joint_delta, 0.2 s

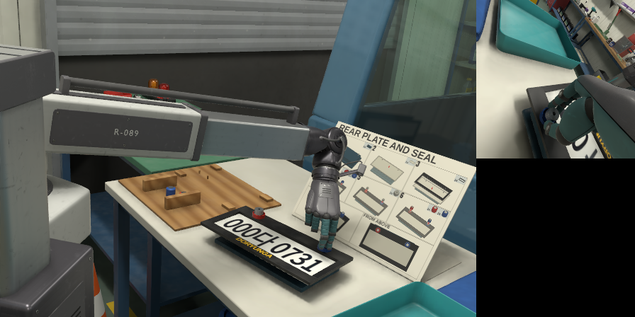R joints 45 80 253 -29 -103 127, 451 -537 877, 0 1 -100, -99 -12 -1, 20, tips 15 30 122, 24 65 123, 7 66 123, -8 29 65, -18 31 56. Torso joints 703. Base. Camera -648 -539 1444, 92 19 -34, 22 -97 8

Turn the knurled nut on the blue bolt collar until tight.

R485492445427657280514t500494500i500511500m500505500r500500507l500500507 B500500500
